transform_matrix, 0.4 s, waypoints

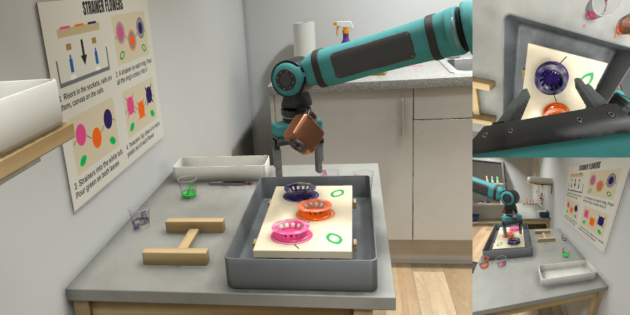R 535 -231 118, 0 0 -100, -94 -34 0, 89. Camera 543 1062 550, 10 -95 -29, -99 -8 -8
matrix: 0.345 -0.939 0.003 0.535 -0.939 -0.345 0.002 -0.231 -0.001 -0.004 -1.000 0.118; gripper: 0.089

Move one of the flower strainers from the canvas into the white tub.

matrix: 0.344 -0.939 0.003 0.535 -0.939 -0.344 0.003 -0.231 -0.002 -0.004 -1.000 0.088
